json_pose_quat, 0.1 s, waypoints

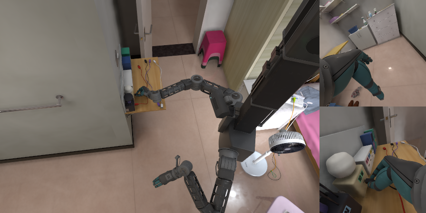R 789 -188 848, 71 21 -67, 27 -96 -1, 3, tips 15 33 124, 16 59 126, 7 44 67, -10 42 59. L 414 422 899, 17 -1 -99, -74 -66 -12, 96, tips 15 12 123, 21 -106 124, 4 -106 125, -13 -107 122. Base. Camera 371 719 2357, 12 -48 -87, -96 -27 1
{"right": {"position": [0.789, -0.188, 0.848], "rotation": [0.059, -0.905, -0.124, -0.402], "gripper": 0.003, "thumb": [0.015, 0.033, 0.124], "index": [0.016, 0.059, 0.126], "middle": [0.007, 0.044, 0.067], "ring": [-0.010, 0.042, 0.059]}, "left": {"position": [0.414, 0.422, 0.899], "rotation": [0.029, -0.908, 0.409, -0.080], "gripper": 0.096, "thumb": [0.015, 0.012, 0.123], "index": [0.021, -0.106, 0.124], "middle": [0.004, -0.106, 0.125], "ring": [-0.013, -0.107, 0.122]}, "base": [0.000, 0.000, 0.000]}

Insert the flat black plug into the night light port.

{"right": {"position": [0.792, -0.186, 0.849], "gripper": 0.000, "thumb": [0.017, 0.039, 0.122], "index": [0.017, 0.052, 0.124], "ring": [-0.010, 0.042, 0.058]}, "left": {"position": [0.415, 0.422, 0.899]}, "base": [0.000, 0.000, 0.001]}
